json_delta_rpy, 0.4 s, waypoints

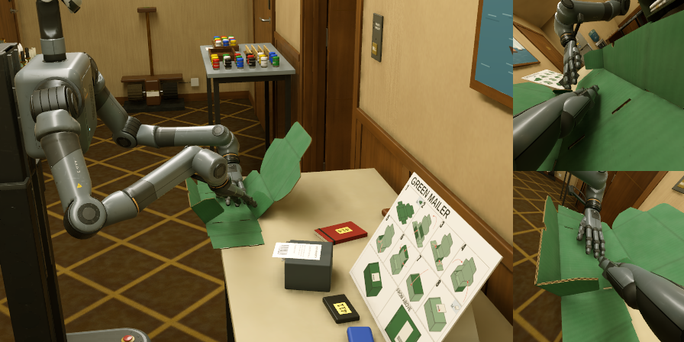R 494 -154 830, -8 -2 -100, 64 77 -6, 27, tips 58 103 74, 33 140 100, 6 153 100, -22 144 97. L 530 83 766, 2 -24 -97, -3 97 -24, 28, tips 58 -103 74, 33 -143 96, 6 -153 101, -22 -144 97. Base. Camera 376 -1782 1605, 12 93 -36, 99 -14 -2

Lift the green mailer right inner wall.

{"right": {"position": {"x": 9.8, "y": -54.4, "z": -7.0}, "rotation": {"roll": 5.5, "pitch": 1.1, "yaw": 15.0}, "thumb": {"thumb_x": 0.8, "thumb_y": 0.4, "thumb_z": 0.2}, "index": {"index_x": 0.8, "index_y": 2.7, "index_z": -3.6}, "middle": {"middle_x": 0.0, "middle_y": -0.6, "middle_z": 1.9}, "ring": {"ring_x": -0.4, "ring_y": 0.3, "ring_z": 0.0}}, "left": {"position": {"x": -1.7, "y": 4.4, "z": -9.7}, "rotation": {"roll": 2.7, "pitch": 0.8, "yaw": -0.2}, "grip": 0.14, "index": {"index_x": -0.1, "index_y": 1.6, "index_z": 1.9}, "middle": {"middle_x": 0.0, "middle_y": 17.8, "middle_z": 16.0}, "ring": {"ring_x": -0.1, "ring_y": -0.3, "ring_z": 0.4}}}
